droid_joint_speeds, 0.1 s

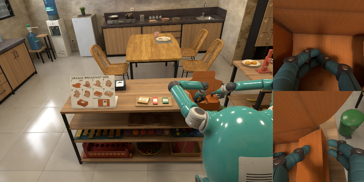R joints 112 61 -88 110 -126 59 4, 614 -88 873, 61 17 -78, -1 -97 -23, 38, tips 0 -27 144, 12 28 146, -12 29 146. L joints 115 46 -90 92 -105 69 -15, 603 58 822, 35 -1 -94, -2 -100 0, 0, tips 0 4 146, 12 -6 146, -12 -4 144. Torso joints 388. Base. Camera -726 520 1813, 84 6 -54, 3 -100 -6

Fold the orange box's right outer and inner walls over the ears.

[0.04, -0.19, -0.09, 0.01, -0.24, 0.31, 0.12, 0.73, 0.000, 0.000, 0.000, 0.000, 0.000, 0.000, 0.000, 0.000, 0.000, 0.00, 0.00, 0.00, 0.00, 0.00, 0.00, 0.00, 1.00, 0.000, 0.000, 0.000, 0.000, 0.000, 0.000, 0.000, 0.000, 0.000, 0.000, 0.000, 0.000, 0.00]
